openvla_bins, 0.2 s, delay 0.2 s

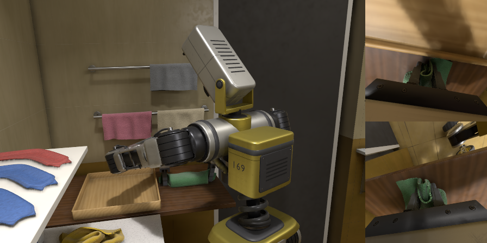R 130 274 1262, -15 97 21, 14 23 -96, 25. L -85 286 1236, 3 97 25, -13 -24 96, 24. Base. Camera 571, -3 -97 -23

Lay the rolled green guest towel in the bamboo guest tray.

128 127 128 128 128 128 43 129 128 128 128 129 129 40 128 128 128
